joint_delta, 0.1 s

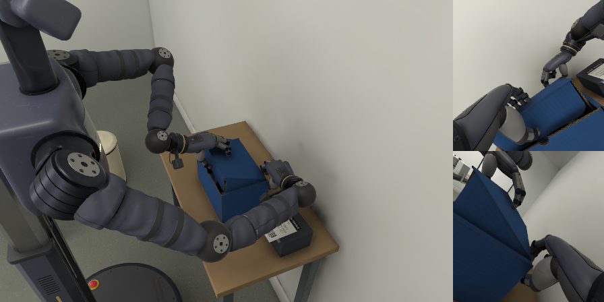R joints 47 16 -40 49 -75 70 93, 607 -38 889, 3 50 -87, 5 87 50, 27, tips 15 26 124, 24 68 125, 7 68 125, -10 40 66, -22 39 59. L joints 77 23 -117 126 2 -101 116, 464 45 955, 46 0 -89, -89 -1 -46, 56, tips 15 -13 125, 21 -84 126, 4 -84 125, -13 -81 122, -28 -80 109. Torso joints 761. Base. Camera 170 -749 1738, 28 70 -66, 93 -38 0

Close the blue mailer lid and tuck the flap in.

R501499500498500500499502t500499500i500501500m500501500r500500500l500500500 L507516532505565531477503t500501500i500499500m500497500r500497500l500496500 B500500500
